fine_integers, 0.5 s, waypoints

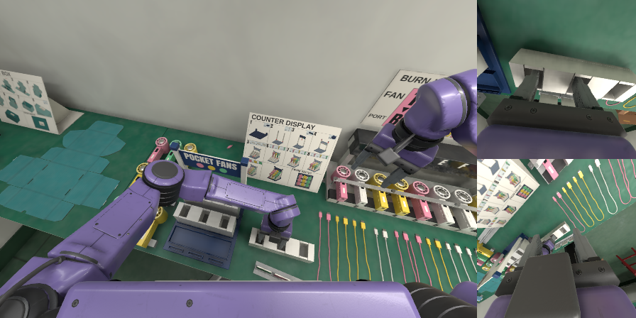R 358 -331 373, 0 0 -100, -71 -71 0, 64. L 266 -118 47, -23 6 -97, -27 -96 0, 66. Base. Head 0 54. Camera 123 0 758, 58 0 -81, 0 -100 0
35781,-33079,37294,29018,-12018,-9,6375,26615,-11807,4690,-30609,4192,3657,6561,0,0,0,-4,9491

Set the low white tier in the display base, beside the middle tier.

35782,-33080,37287,29019,-12018,-10,6375,26618,-11719,3965,-30614,4186,3646,6561,-20,-1,1,2,9484
